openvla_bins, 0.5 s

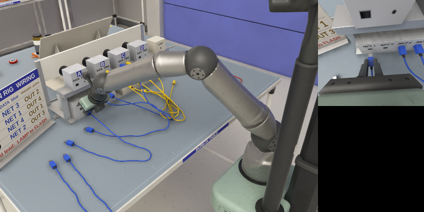R -288 21 1251, -43 44 78, 68 -41 61, 15. Base. Camera 752, -2 -84 -54

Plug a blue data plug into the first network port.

116 123 137 128 128 128 1 128 128 128
